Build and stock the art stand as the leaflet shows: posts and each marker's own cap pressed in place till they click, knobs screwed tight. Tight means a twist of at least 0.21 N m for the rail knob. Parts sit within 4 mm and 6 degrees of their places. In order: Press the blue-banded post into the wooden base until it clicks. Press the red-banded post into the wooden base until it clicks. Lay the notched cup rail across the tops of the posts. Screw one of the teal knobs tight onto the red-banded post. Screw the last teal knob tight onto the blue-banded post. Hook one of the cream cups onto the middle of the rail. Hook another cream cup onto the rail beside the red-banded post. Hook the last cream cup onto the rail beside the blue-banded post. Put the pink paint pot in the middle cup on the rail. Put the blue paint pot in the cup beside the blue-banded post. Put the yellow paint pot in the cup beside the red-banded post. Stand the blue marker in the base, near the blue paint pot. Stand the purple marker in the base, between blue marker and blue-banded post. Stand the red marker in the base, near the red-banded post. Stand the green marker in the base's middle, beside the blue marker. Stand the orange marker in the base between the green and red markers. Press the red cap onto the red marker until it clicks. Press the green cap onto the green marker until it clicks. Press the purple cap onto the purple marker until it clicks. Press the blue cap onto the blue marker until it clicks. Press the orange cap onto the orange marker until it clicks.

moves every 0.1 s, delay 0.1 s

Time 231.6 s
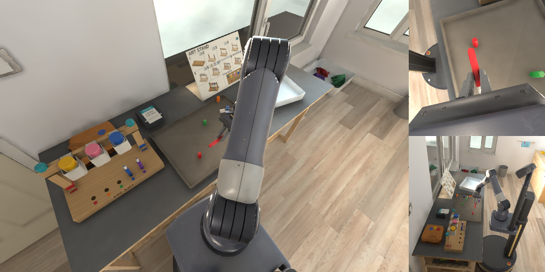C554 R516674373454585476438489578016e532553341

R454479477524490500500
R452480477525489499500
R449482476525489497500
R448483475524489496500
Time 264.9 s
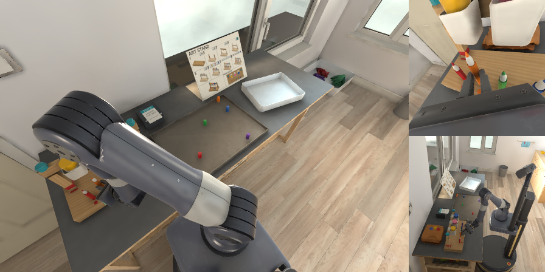C553 R397671317420551532537500593016e450557296

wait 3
R502500500
hold
R502499501
hold
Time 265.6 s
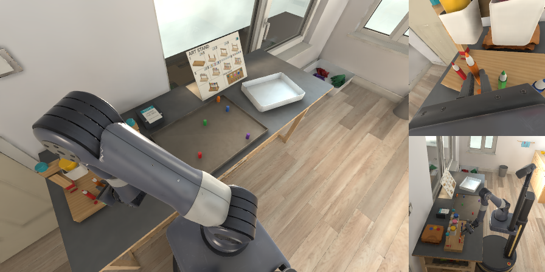C553 R397671317420550532537500593016e450557296

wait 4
R500500500
R500502500
R500504501
R501504501
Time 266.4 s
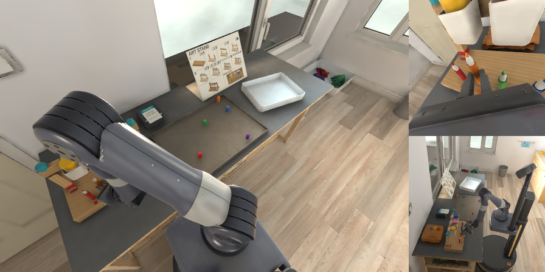C553 R397671317420550532537500593016e450557296

R501505500
R501505500
R501505500
R501505500
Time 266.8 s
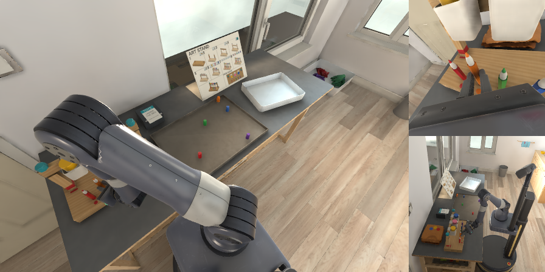C553 R396674317420551532537500593016e448559297

R501505500
R501504500
R501505500
R501505500
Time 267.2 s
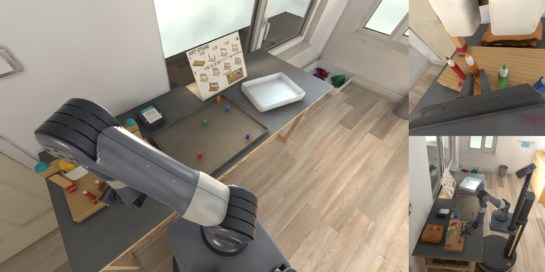C553 R396676317420550532537500593016e446562297

R501505500
R501505500
R501505500
R502505500
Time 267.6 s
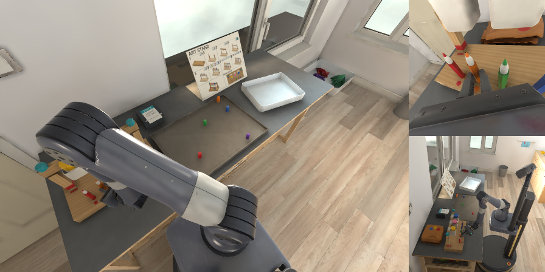C553 R396679317420550532537500593016e445564298

R502505500
R501499500
hold
hold
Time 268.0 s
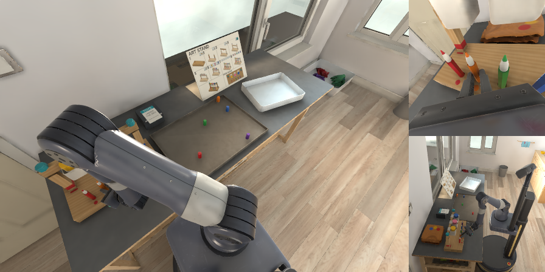C553 R397680317420550532537500593016e444566298

hold
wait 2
R501499500500500500510
hold
hold
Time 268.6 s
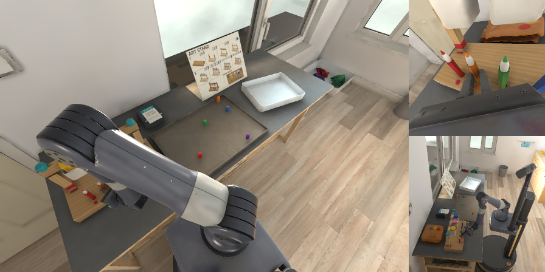C553 R397680317420551532537500593020e444565298

hold
hold
R507496498
R515491496500500500506
R527488498501500498500
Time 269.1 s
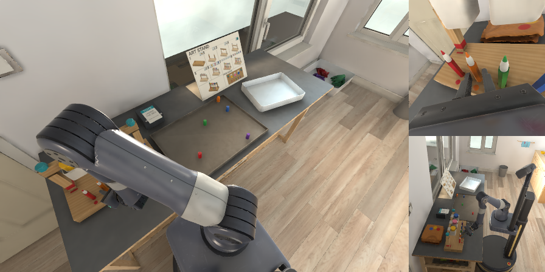C553 R398679317420551532537500593026e445565298

R539487503502500495500
R550490511504498488500
R558495518506497481500
R562499524508495476500
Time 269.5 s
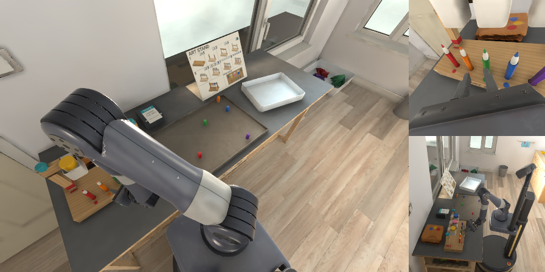C553 R413674318425557533535493593032e452556301

R563501527508493473500
R564502528506491471500
R561503528504490472500
R558503528501491473500
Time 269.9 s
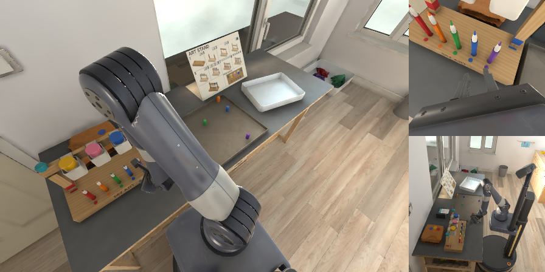C553 R439675329447578533519473594032e470544309

R553503526498492475500
R550502525496492476500
R548502525495493478500
R548501526493494478500
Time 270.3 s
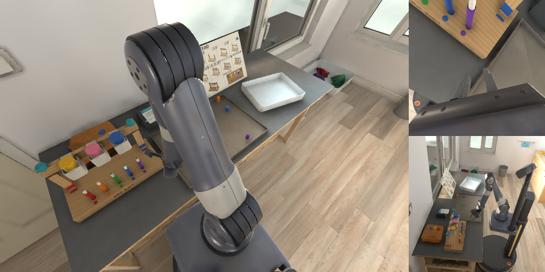C553 R462676339475593526496472596032e486538313

R549500528490494477500
R547500530490495479500
R545502530491495482500
R539504529493496486500
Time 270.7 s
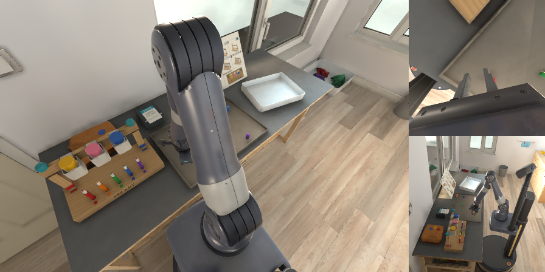C553 R482677350503599512480489597032e494538319

R530506527495498491500
R516508521
R505509514499500498500
R499507507
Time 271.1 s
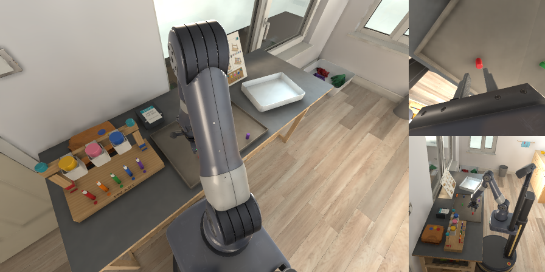C554 R495680361516599504476500597032e497543328

R499503502
hold
hold
R501504500501500500500
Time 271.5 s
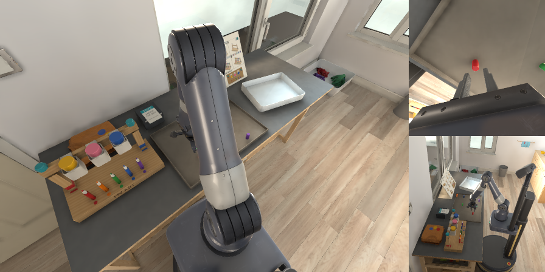C553 R495682363517598504475500597032e496545331

R500508499
R500511499
R501512499
R501515500
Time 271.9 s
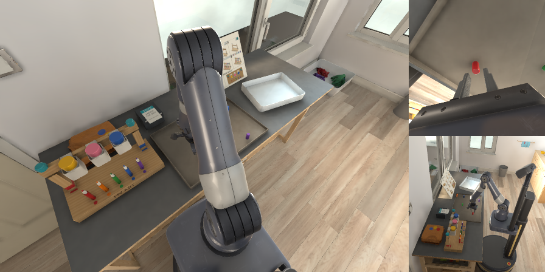C553 R495685362517598505476500597032e495547333

R500517500
R500515499
R501510499
R501505499
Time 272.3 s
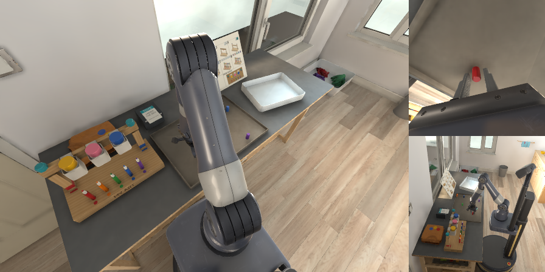C554 R495692362517598505475500597032e493552338

hold
hold
R500500500499500500477
hold
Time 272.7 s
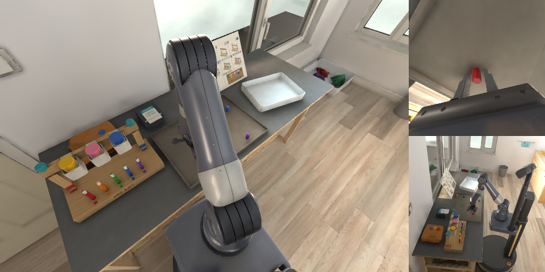C553 R495693362517598505475500597031e493553339

R500499500500500500500
hold
hold
R501500499
hold
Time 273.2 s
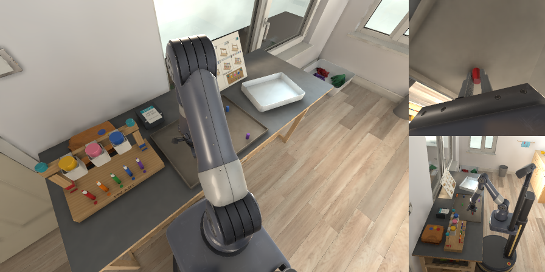C554 R495693362517598504475500597018e493553339

hold
hold
R500490500
R499481499
R492474494501499500500
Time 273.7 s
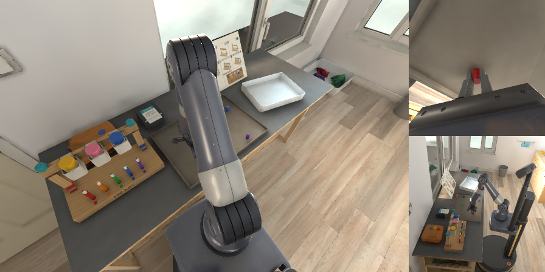C554 R495691362517598504475500597018e493552338

R482470488501497500500
R469469480501493499500
R458471474501489499500
R451473470501484499500
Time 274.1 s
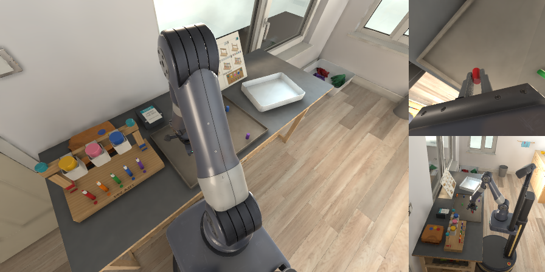C554 R487679358517598507470499596018e491543325

R449476468499480500500
R448479468499479500500
R447481469499479500500
R445482468499478500500
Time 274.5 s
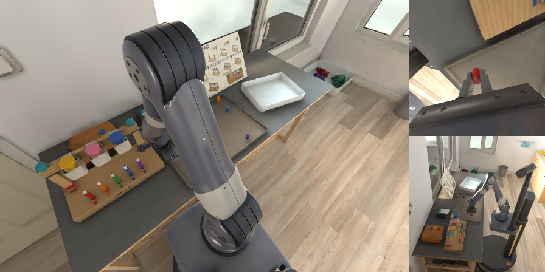C553 R465669345516598512446499584018e485537309

R445483469499478500500
R444485469499478500500
R443486469499478500500
R444488469499479500500
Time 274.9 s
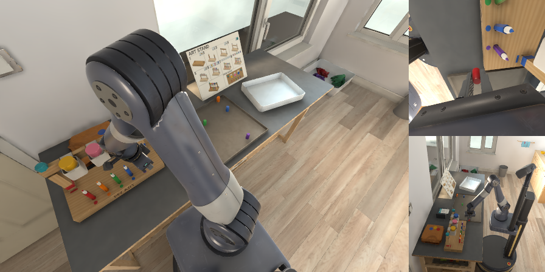C553 R441661331513598516422500562018e478536298

R443489470498479500500
R442490471498478500500
R442492472498479501500
R442495474498482501500
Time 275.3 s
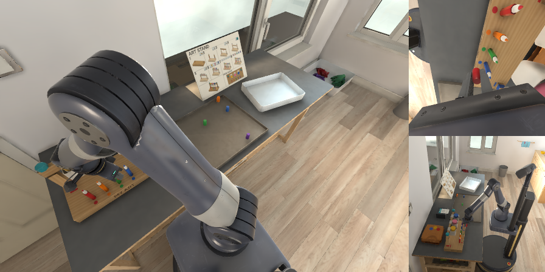C553 R416656318508598518406502534018e470539291

R447498478499486501500
R455501485499491501500
R465504492499495501500
R477507499
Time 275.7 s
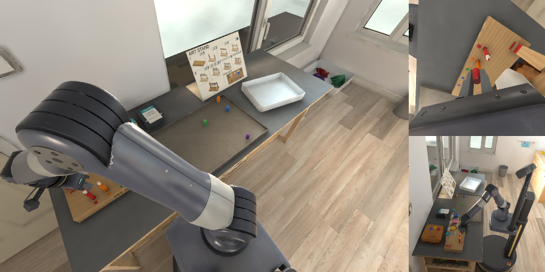C553 R393655309504598517401502513018e458547287

R486507502500499501500
R494504503
hold
hold
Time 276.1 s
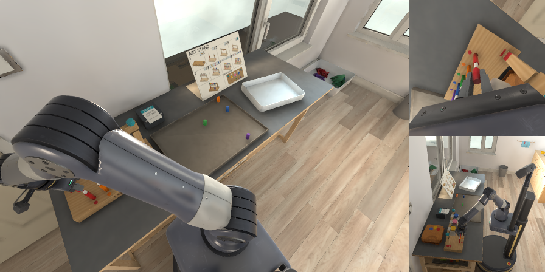C553 R386658309503599517401501511018e453552287

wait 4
R501500500
R501503501
R501505501
R501505501
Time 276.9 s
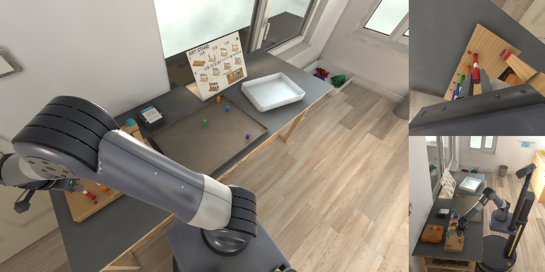C553 R386659309503599517401501511018e453552288

R501504501
R501505500
R501505500
R501505500
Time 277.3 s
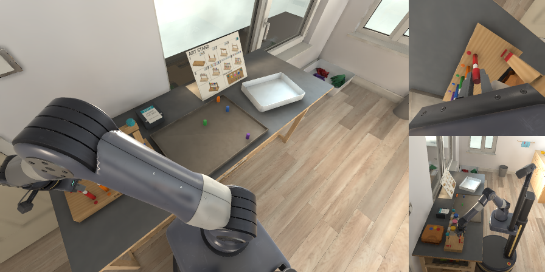C553 R386661309503599517401501511018e452553288

R501505500
R501505500
R501505500
R501505500
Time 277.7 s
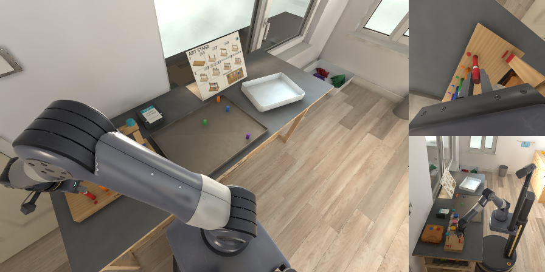C553 R386664309503599517401501511018e451554288

R502505500
R502504500
R501503500
R501503500
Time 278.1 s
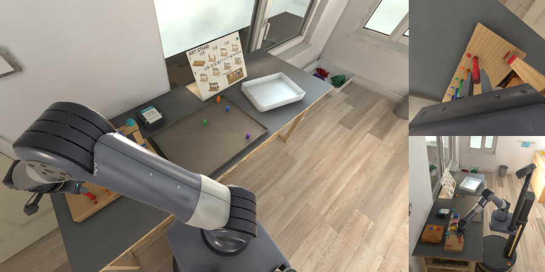C553 R386666309503599517401501511018e450555288

R501503500
R501503500
R501504500
R501505500
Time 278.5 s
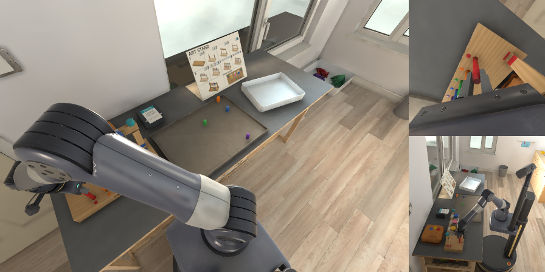C553 R386667309502598517401501511018e449556288

R502506500
R501507500
R501500500
hold
hold
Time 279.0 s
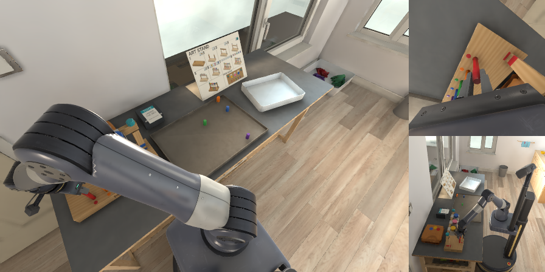C553 R386668309503598517401501511018e449556288

hold
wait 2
R501500500500500500510
hold
hold
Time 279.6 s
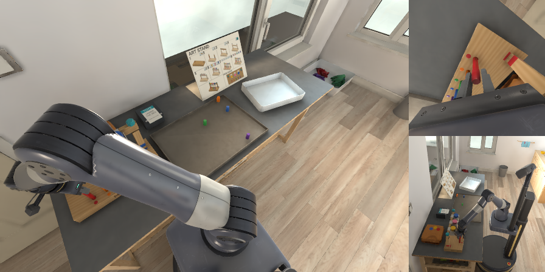C553 R386668309503598517401501511027e449556288

hold
R502498500
R502492500
R501482500
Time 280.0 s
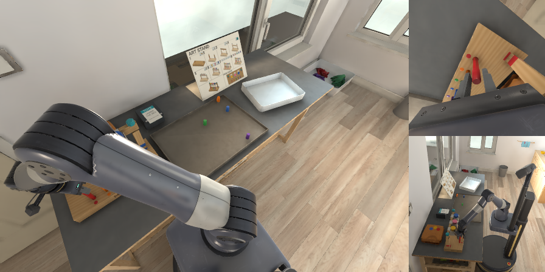C553 R386667309503598517401501511028e449556288

R502471501
R503461502500500500505
R510454508500500501500
R518450516501500501500
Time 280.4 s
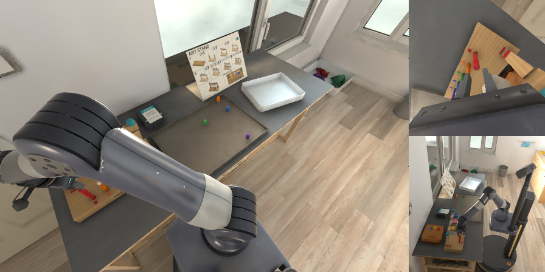C553 R387654310502598517401501511032e454550288

R528453526501501501500
R534461532501501501500
R540469538501501501500
R544476540502501500500
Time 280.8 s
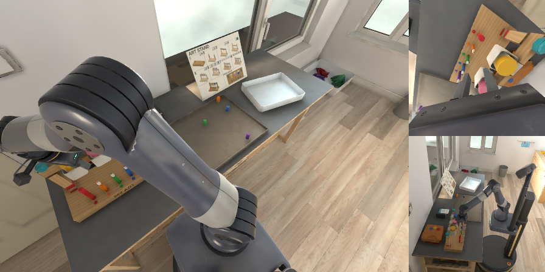C553 R399635322500598518401498512033e469539290

R546483542502502499500
R546488543502503499500
R548493544502503500500
R548496544503503500500
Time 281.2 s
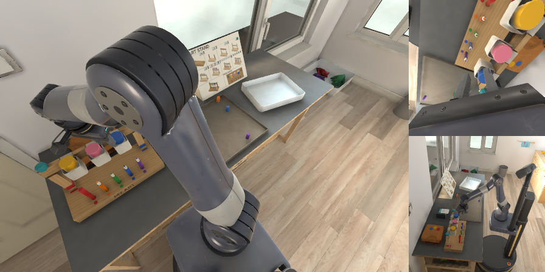C553 R418628340501598521401498515033e483532293

R547499544503504500500
R547502544503504500500
R547505544503504500500
R547508544503504500500
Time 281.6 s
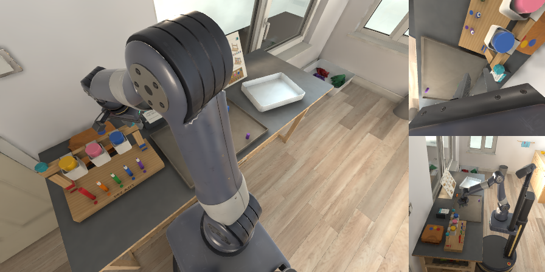C553 R439628359502597524402497520033e493530296

R547511544503504499500
R547513544504504498500
R546516543504504498500
R545518542503504499500
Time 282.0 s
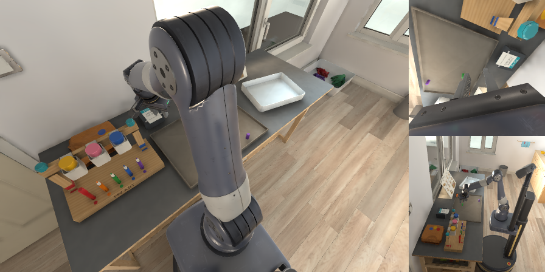C553 R459633378504596528403497526033e497530302

R544522542503504498500
R545524542503504498500
R543528540503503498500
R541531538503503498500
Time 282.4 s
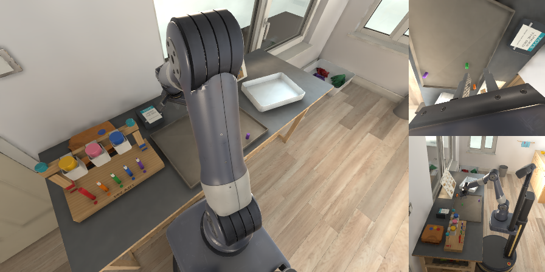C553 R478643396508595531405498531033e500534314

R538536536502503498500
R536540534502502498500
R531544529501502499500
R526547523
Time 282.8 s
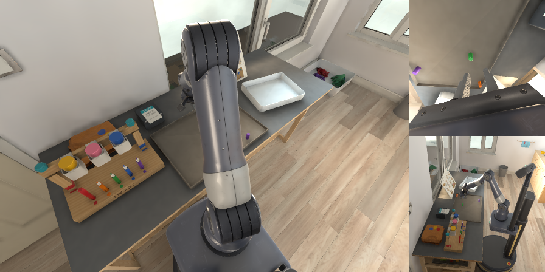C554 R494659411512594533406499535033e502543330

R517544516500501500500
R510539510
R505530505
R502521501
